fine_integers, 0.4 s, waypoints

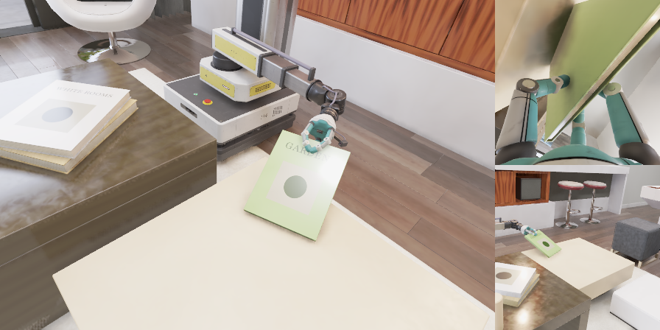R 321 740 125, 92 34 -21, 20 7 98, 7, tips 0 -21 143, 6 5 143, -4 5 142. Camera 1007 1145 712, -54 -53 -65, -74 67 6
32133,73986,12539,11525,16469,13264,737,0,-2088,14278,562,521,14299,-386,525,14237

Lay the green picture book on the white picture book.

32171,73961,15032,11468,16391,13329,2174,0,377,12946,-2338,-1296,11350,2308,-1302,11394
